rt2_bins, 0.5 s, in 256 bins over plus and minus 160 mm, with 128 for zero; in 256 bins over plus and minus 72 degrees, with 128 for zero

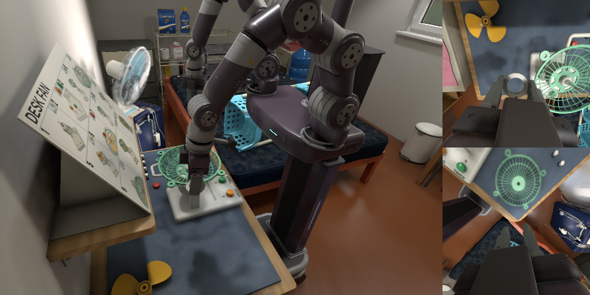R 319 -286 281, -1 -1 -100, 81 -59 0, 30. L 462 168 267, 11 -2 -99, -22 -98 0, 51. Base. Camera 605 650 754, -34 -74 -58, -93 37 6

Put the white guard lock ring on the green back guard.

0 128 128 128 128 128 128 174 112 69 137 129 124 210 143 128 128 128
